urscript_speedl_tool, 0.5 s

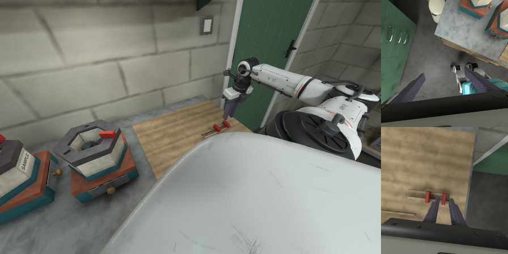R 192 444 592, -9 99 15, 87 1 50, 30. L -391 96 -228, 0 100 0, 47 0 88, 128. Base. Head -62 41. Camera 1351, 0 66 75, 100 0 0

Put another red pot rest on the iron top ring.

speedl(in_tool([-0.006, 0.000, 0.032, -0.01, 0.00, 0.01]), a=5) # right
rq_move(195) # right
speedl(in_tool([0.000, 0.000, 0.000, 0.00, 0.00, 0.00]), a=5) # left
rq_move(0) # left
set_base([0.000, 0.000, 0.000])
set_head([0.00, 0.00])
